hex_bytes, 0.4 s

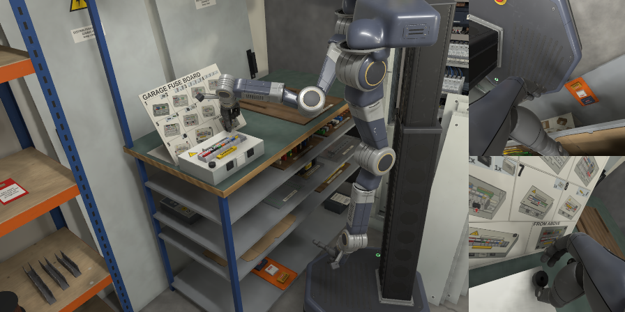R -95 677 1427, 1 100 0, -3 0 100, 39, tips 11 18 124, 24 71 125, 6 72 125, -10 40 66, -21 39 60. L 231 1104 1115, -59 38 72, -50 -87 5, 96, tips 15 12 123, 21 -106 124, 4 -106 125, -13 -107 122, -28 -104 102. Base. Camera 1616, -5 50 87, 99 10 0

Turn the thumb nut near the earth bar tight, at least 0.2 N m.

8C56B7803800800800A7480B811804800800800800800800800800800800800800800800800800800800000800800800800800800800800800800800800800800800800800800
